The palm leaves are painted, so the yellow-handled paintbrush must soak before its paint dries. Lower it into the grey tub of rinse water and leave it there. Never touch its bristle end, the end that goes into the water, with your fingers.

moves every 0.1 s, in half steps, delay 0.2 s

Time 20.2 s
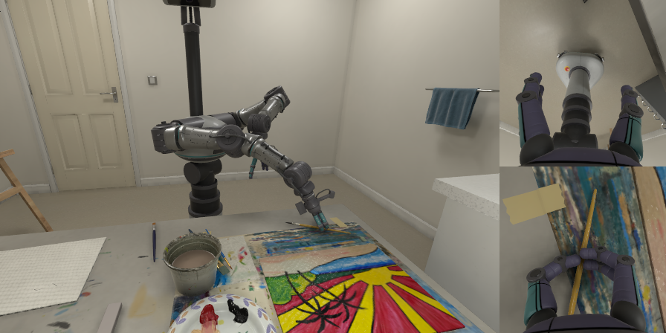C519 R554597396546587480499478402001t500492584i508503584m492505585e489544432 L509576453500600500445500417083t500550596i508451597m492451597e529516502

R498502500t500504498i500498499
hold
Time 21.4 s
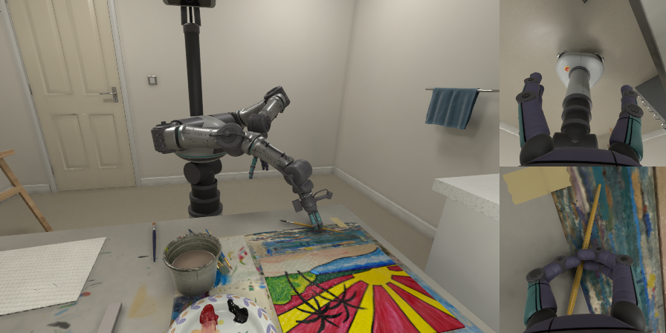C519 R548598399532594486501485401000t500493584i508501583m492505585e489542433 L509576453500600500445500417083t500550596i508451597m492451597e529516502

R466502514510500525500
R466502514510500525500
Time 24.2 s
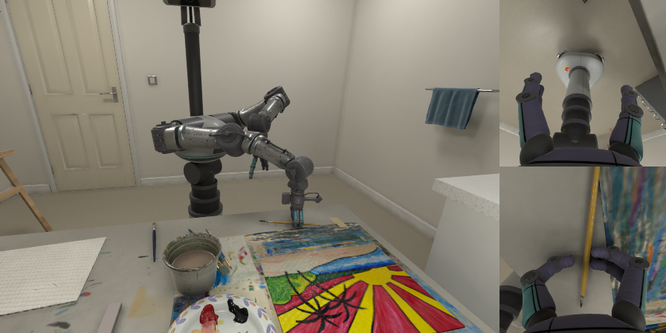C519 R535598405499600500504500400015t500487584i508513585m492513585e489542432 L509576453500600500445500417083t500550596i508451597m492451597e529516502

Rt500503500i500495500m500495500
Rt500503500i500495500m500495500
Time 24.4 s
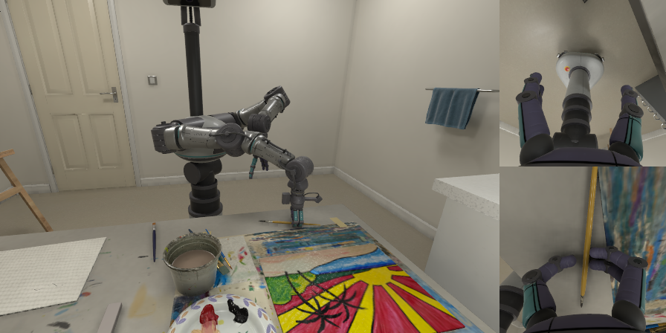C519 R535598405499600500504500400009t500489584i508510585m492510585e488543432 L509576453500600500445500417083t500550596i508451597m492451597e529516502

Rt500503500i500495500m500495500
Rt500504500i500495500m500495500
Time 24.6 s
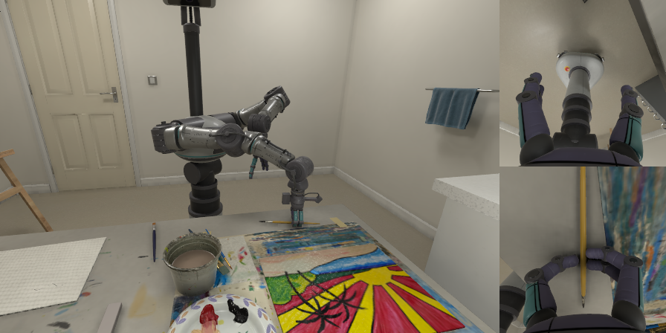C519 R535598405499600500504500400005t500491584i508507585m492507585e488543432 L509576453500600500445500417083t500550596i508451597m492451597e529516502

Rt500501498i500499499m500499499
Rt500503496i500498497m500498497
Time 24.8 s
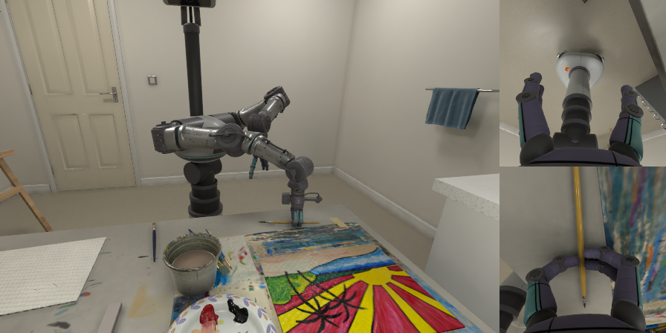C519 R535598405499600500504500400002t500492585i508505585m492505585e488543432 L509576453500600500445500417083t500550596i508451597m492451597e529516502

hold
Rt500505498i500497499m500497499
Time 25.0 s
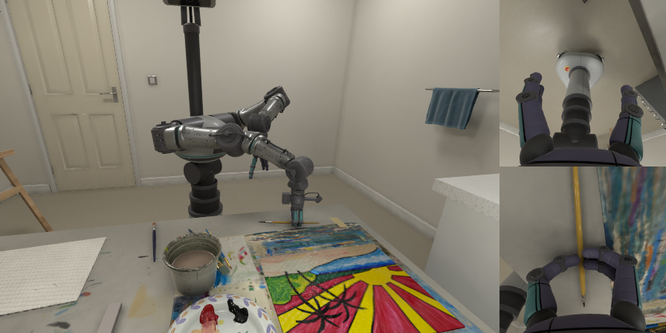C519 R535598405499600500504500400002t500492585i508505585m492505585e488543432 L509576453500600500445500417083t500550596i508451597m492451597e529516502

hold
R500496500
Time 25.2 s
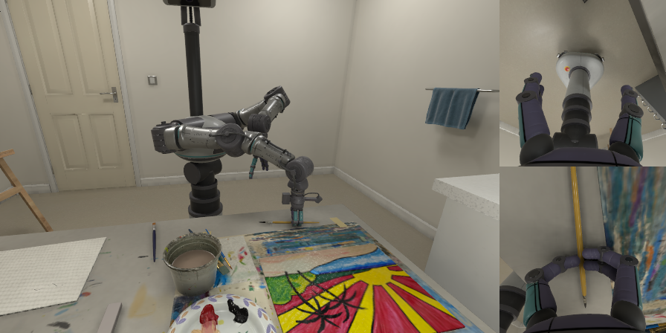C519 R535598405499600500504500400002t500492583i508505584m492505584e488543432 L509576453500600500445500417083t500550596i508451597m492451597e529516502

R500492500m500496498
R500484500
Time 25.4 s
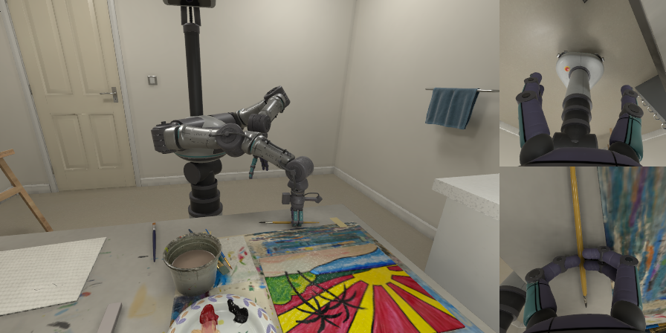C519 R535598405499600500504500400002t500492584i508505585m492505585e488542432 L509576453500600500445500417083t500550596i508451597m492451597e529516502

R500474502
R500468502
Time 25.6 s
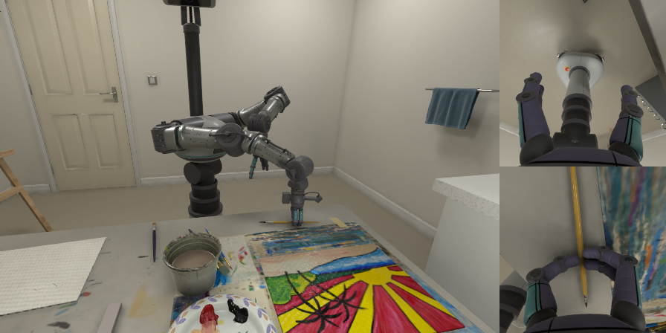C519 R535597405499600500504500400002t500492585i508505585m492505585e488541432 L509576453500600500445500417083t500550596i508451597m492451597e529516502

R500464500
R500472500
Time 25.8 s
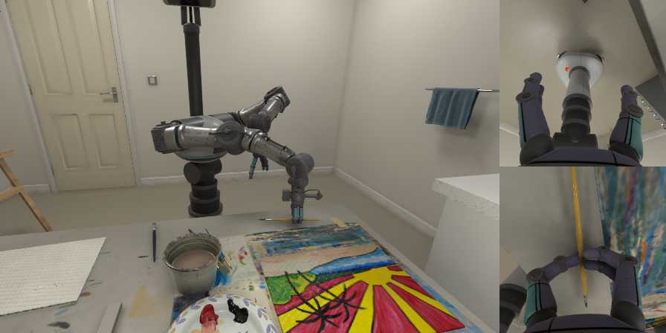C519 R535594405499600500504500400002t500492585i508505585m492505585e488539433 L509576453500600500445500417083t500550596i508451597m492451597e529516502

R500486500
hold
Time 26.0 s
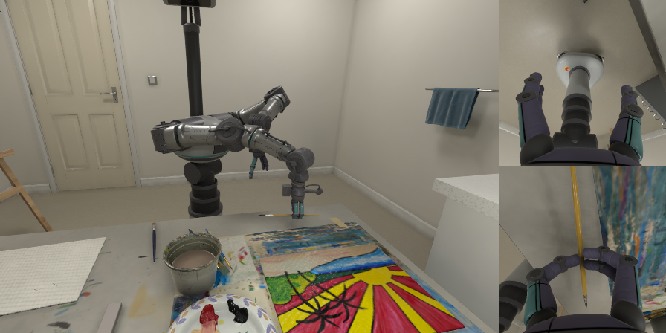C519 R535590405499600500504500400002t500492585i508505585m492505585e488537433 L509576453500600500445500417083t500550596i508451597m492451597e529516502

hold
hold
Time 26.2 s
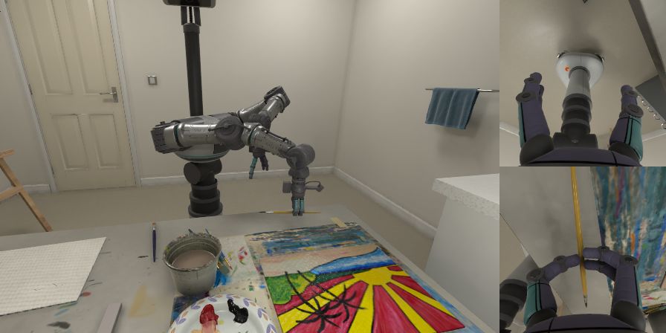C519 R535590405499600500504500400002t500492585i508505585m492505585e488537433 L509576453500600500445500417083t500550596i508451597m492451597e529516502

R495488497
R488476489500502498500
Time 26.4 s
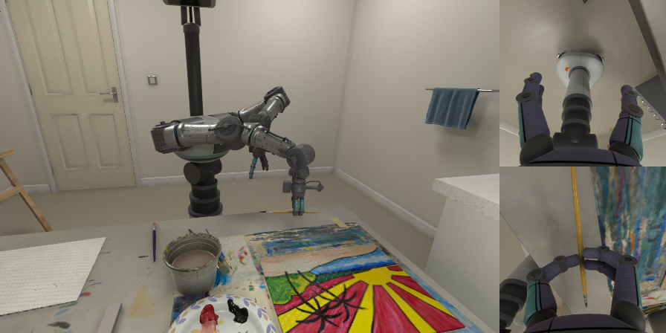C519 R535590405499600500504500400002t500492585i508505585m492505585e488537433 L509576453500600500445500417083t500550596i508451597m492451597e529516502

R485468486497508495500e490454508
R479464483492516492500e488440514
